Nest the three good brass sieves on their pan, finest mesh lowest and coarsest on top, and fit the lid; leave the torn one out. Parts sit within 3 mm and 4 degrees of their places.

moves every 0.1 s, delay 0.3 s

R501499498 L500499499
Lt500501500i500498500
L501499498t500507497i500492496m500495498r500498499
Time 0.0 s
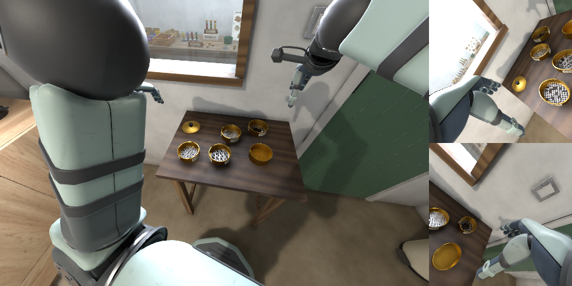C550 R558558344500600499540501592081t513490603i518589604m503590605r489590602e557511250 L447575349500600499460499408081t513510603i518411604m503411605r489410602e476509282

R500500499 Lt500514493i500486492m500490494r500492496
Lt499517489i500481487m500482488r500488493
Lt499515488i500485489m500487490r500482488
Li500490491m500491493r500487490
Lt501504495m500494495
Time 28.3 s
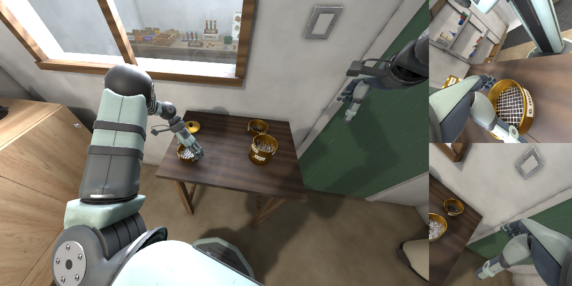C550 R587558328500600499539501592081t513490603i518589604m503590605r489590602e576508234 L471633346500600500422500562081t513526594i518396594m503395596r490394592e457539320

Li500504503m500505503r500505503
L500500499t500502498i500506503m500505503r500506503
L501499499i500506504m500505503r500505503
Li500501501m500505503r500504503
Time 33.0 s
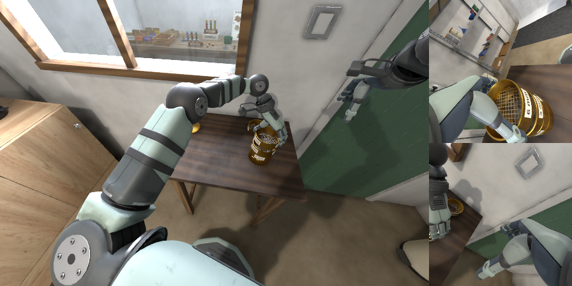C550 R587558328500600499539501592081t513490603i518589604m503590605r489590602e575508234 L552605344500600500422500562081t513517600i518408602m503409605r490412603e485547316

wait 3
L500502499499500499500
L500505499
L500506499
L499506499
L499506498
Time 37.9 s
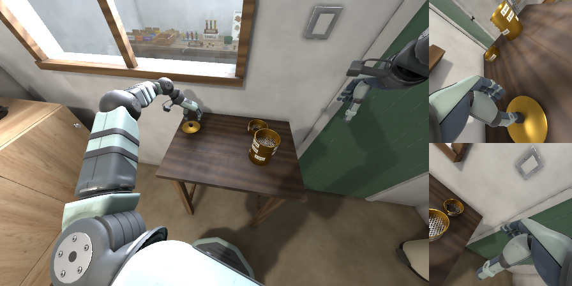C550 R587558328500600499539501592081t513490603i518589604m503590605r489590602e576508234 L470624392500600500401500488040t513489605i518436605m503436605r490434602e439560325

hold
Li500499500
hold
hold
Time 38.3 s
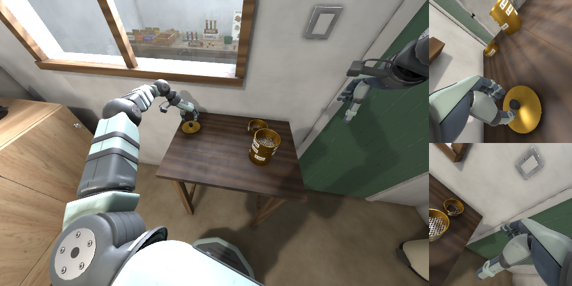C550 R587558328500600499539501592081t513490603i518589604m503590605r489590602e576508234 L467625393500600500401500488038t512486605i518435605m503435605r490434602e438563326

L502498498
L503498497
hold
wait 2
L501507497
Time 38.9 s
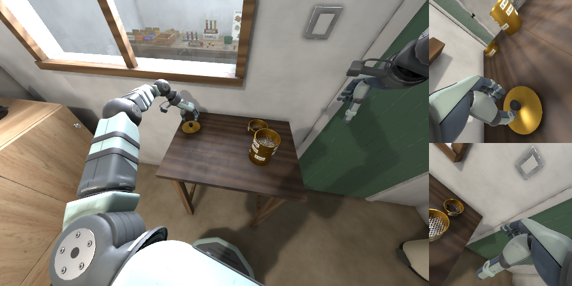C550 R587558328500600499539501592081t513490603i518589604m503590605r489590602e576508234 L468625393500600500401500488038t512486605i518435605m503435605r490434602e438563326

L501515496
L501516496
L501510497
L501505498
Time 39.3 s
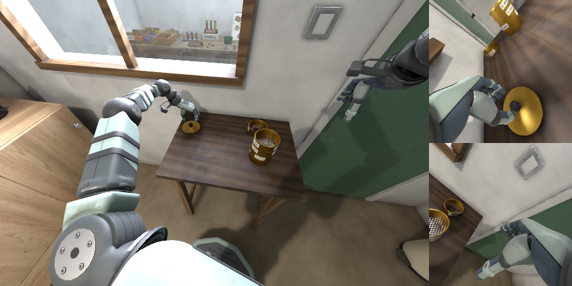C550 R587558328500600499539501592081t513490603i518589604m503590605r489590602e576508234 L468627393500600500401500488038t512486605i518435605m503435605r490434602e439564326

hold
L500498498
hold
L500499498t500498500i500502500m500502500r500502500
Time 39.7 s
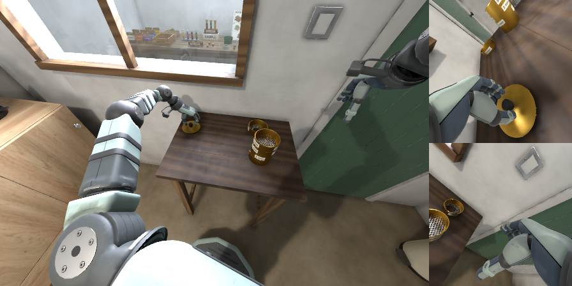C550 R587558328500600499539501592081t513490603i518589604m503590605r489590602e576508234 L468632392500600500401500488038t512486605i518435605m503435605r490434602e439566326

L500502498t500495500i500505500m500505500r500505500
L500505498
Lt500495500i500505500m500505500r500505500
Lt500496500i500505500m500505500r500505500
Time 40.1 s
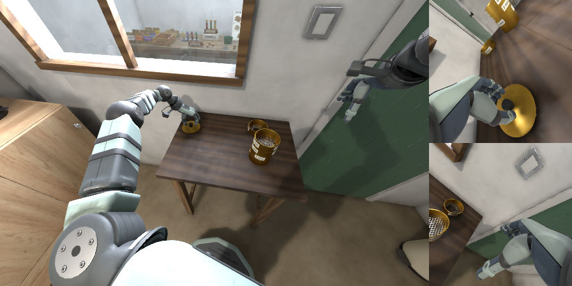C550 R587558328500600499539501592081t513490603i518589604m503590605r489590602e576508234 L468631393500600500401500488037t512485605i518436605m503436605r490435602e439566326

L500499498t500496500i500505500m500505500r500505500
Lt500495500i500505500m500505500r500505500
Lt500495500i500505500m500505500r500505500
Lt500495500i500505500m500505500r500505500
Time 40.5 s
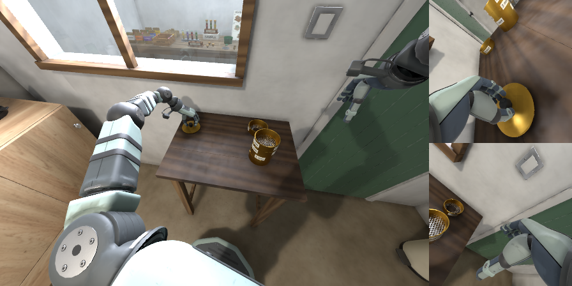C550 R587558328500600499539501592081t513490603i518589604m503590605r489590602e576508234 L468633393500600500401500488025t513480605i518443605m503443605r490442602e439567326

L501498498t500501500i500506500m500501500r500505500
Lt500495498i500502499r500505500
Lt501490497i499503498m500501499
Lt501487497i499503498m500502499
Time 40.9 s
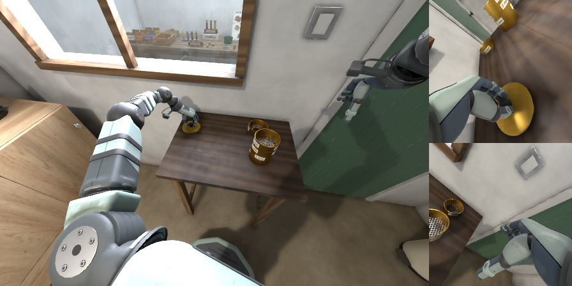C550 R587558328500600499539501592081t513490603i518589604m503590605r489590602e576508234 L468633393500600500401500488017t513477605i518447606m503447606r490448602e439567326

Lt501492498
Lm500503499
Li500505499
hold
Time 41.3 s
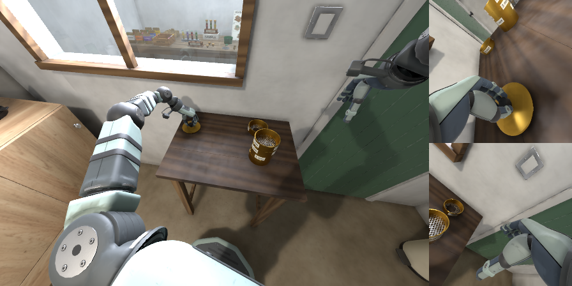C550 R587558328500600499539501592081t513490603i518589604m503590605r489590602e576508234 L468633393500600500401500488015t513475604i517447605m503446605r490452602e439567326

L501497497
L506491495500502500500
L513484491500503500500
L524477484500506500500
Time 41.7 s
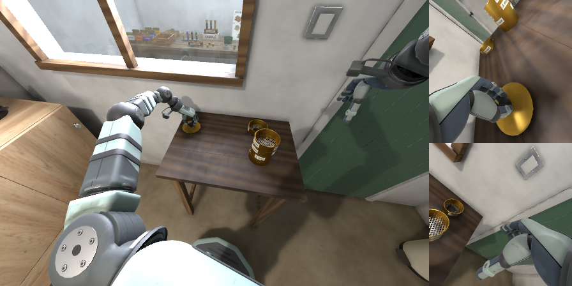C550 R587558328500600499539501592081t513490603i518589604m503590605r489590602e576508234 L468633393500600500401500488016t513475604i518447605m503446605r490452602e439566326

L533472478500508500500
L539471476500510500500t500491498i500506498m501504498
L540472475500511500500t500490497
L540474474500512500500i499507498
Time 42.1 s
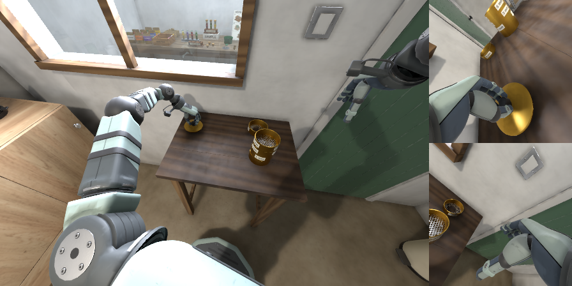C550 R587558328500600499539501592081t513490603i518589604m503590605r489590602e576508234 L475626389500600500400500495016t513475604i518447605m503446605r490452602e444556325

L540474474500512500500i499506498
L541475474500513500500
L542475475500514500500
L542476475500514500500
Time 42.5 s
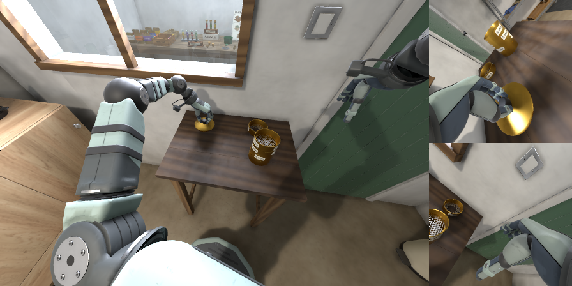C550 R587558328500600499539501592081t513490603i518589604m503590605r489590602e576508234 L492615379500600500401500511015t513475604i518448605m504447605r490452602e453545322

L541476475500513500500
L541477474500513500500
L542478473500513500500
L542479473500513500500
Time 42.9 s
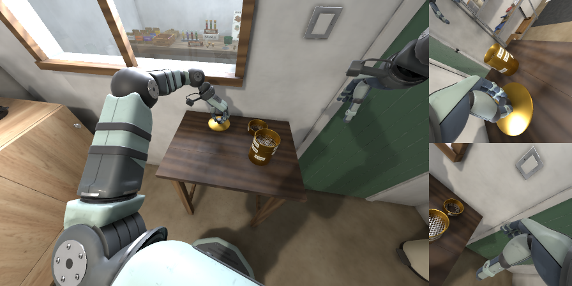C550 R587558328500600499539501592081t513490603i518589604m503590605r489590602e576508234 L510605369500600500405500530015t513475604i518448605m504447605r490452602e461540320

L542480474500512500500
L543482474500511500500
L543484474500510500500
L540490475500509500500
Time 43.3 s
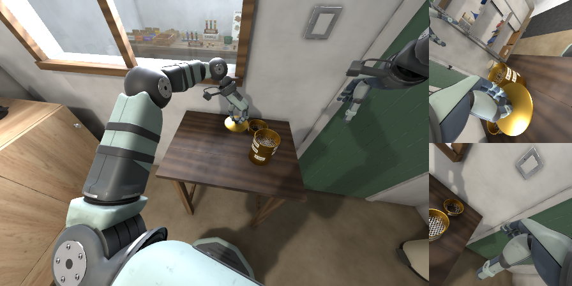C550 R587558328500600499539501592081t513490603i518589604m503590605r489590602e576508234 L527596359500600500412500548015t513475604i518448605m504447605r490452602e470541319

L536495477500507500500
L527504482500504500500
L519511487500502499500
L509512493
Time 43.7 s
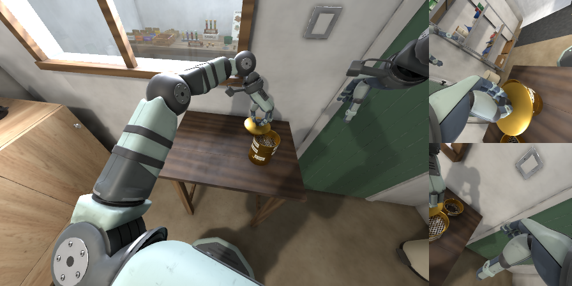C550 R587558328500600499539501592081t513490603i518589604m503590605r489590602e575508234 L545590349499600500420499560015t513475604i518448605m504447605r490452602e480545317

L503510496
hold
hold
hold
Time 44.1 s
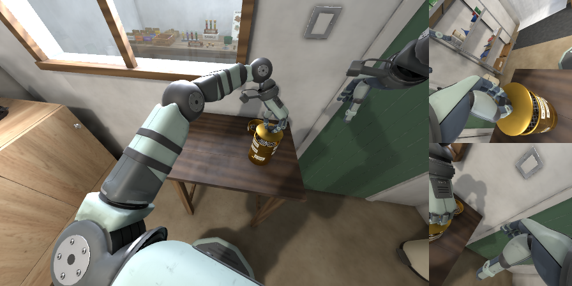C550 R587558328500600499539501592081t513490603i518589604m503590605r489590602e575508234 L553594345500600500422500562015t513475604i518448605m504447605r490452602e484546316

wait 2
L498500499
L497500499
L497500499
hold
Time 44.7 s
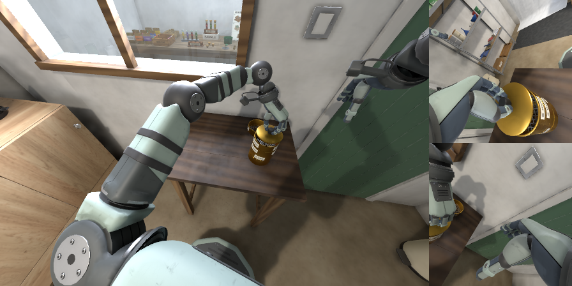C550 R587558328500600499539501592081t513490603i518589604m503590605r489590602e575508234 L553595345500600500422500562015t513475604i518448605m504447605r490452602e484547316

hold
hold
hold
hold
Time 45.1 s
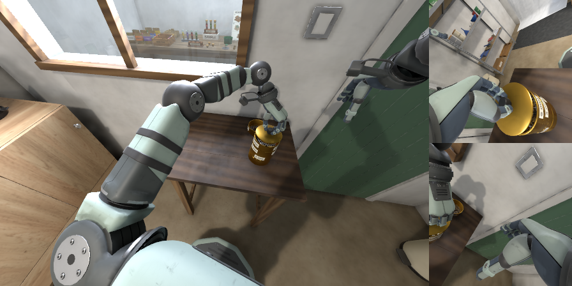C550 R587558328500600499539501592081t513490603i518589604m503590605r489590602e575508234 L552595345500600500422500562015t513475604i518448605m504447605r490452602e484546316

L499503499
L499507500499500499500
L499509500
L499508499500500499500
L498506498
L498504497
hold
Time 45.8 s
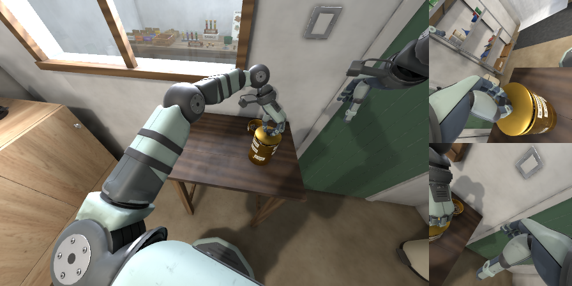C550 R587558328500600499539501592081t513490603i518589604m503590605r489590602e575508234 L552599346501600499421501562015t513475604i518448605m504447605r490452602e484548317

hold
hold
L499501499t500495499i500503499m500502499
Lt499500500i500501500m500501500
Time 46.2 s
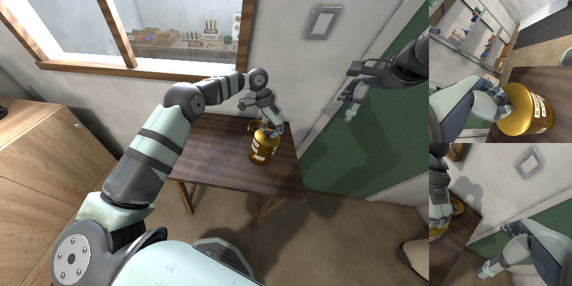C550 R587558328500600499539501592081t513490603i518589604m503590605r489590602e575508234 L552600345501600499422502562015t513475604i518448605m504447605r490452602e484548317

Lt500501500i500499500m500499500r500499500
hold
L498497498t500501500i500499500m500499500r500498500
L498493498i500498500m500498500r500498500
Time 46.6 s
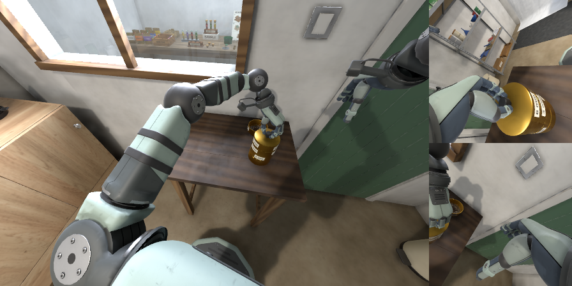C550 R587558328500600499539501592081t513490603i518589604m503590605r489590602e575508234 L552601346501600499422502562017t512476604i518447605m504446605r490452602e484548317

L495481494t500505500i500495500m500495500r500494500
L491471489t500508500i500491500m500492500r500489500
L485463481t500511500i500489500m500489500r500484500
L480460475t500511500i500488500m500489500
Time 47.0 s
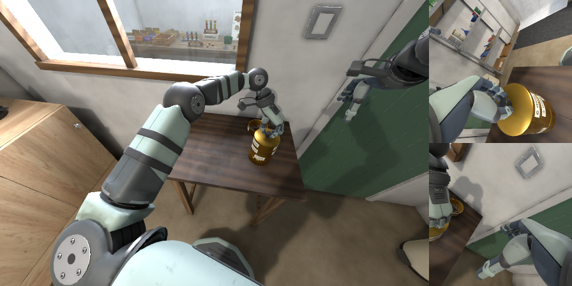C550 R587558328500600499539501592081t513490603i518589604m503590605r489590602e575508234 L552599345501600499422501562020t512477604i518445605m504444605r490450602e483546316

L479464475t500512500i500488500m500489500r500485500
L482472479t500510500i500490500m500491500r500488500
L488480485m500494500
L492487490
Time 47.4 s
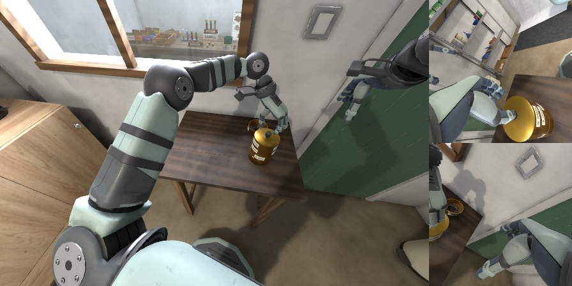C550 R587558328500600499539501592081t513490603i518589604m503590605r489590602e575508234 L546583337502600500422502562044t512489605i518432605m504432605r490434602e476530309

L496493494
L498497497
hold
hold
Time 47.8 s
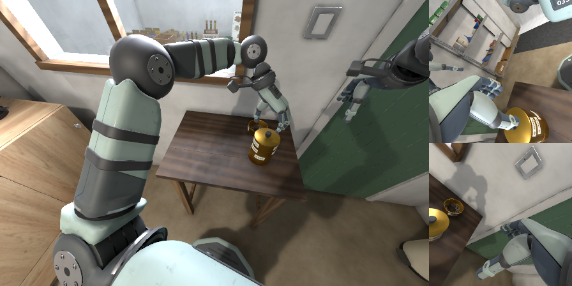C550 R587558328500600499539501592081t513490603i518589604m503590605r489590602e576508234 L541576332502600500422502562060t512497605i518425605m503425605r490424602e473524305

hold
hold
hold
hold
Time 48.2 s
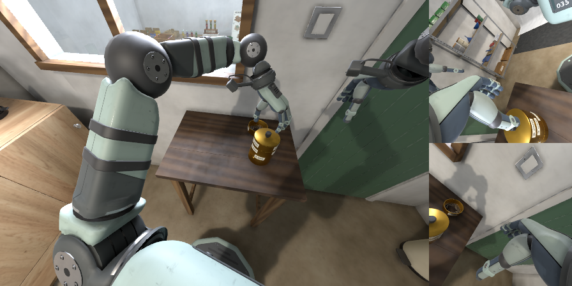C550 R587558328500600499539501592081t513490603i518589604m503590605r489590602e575508234 L541575332502600499422502562060t512497604i518425605m503425605r490424602e473524305

hold
hold
hold
hold
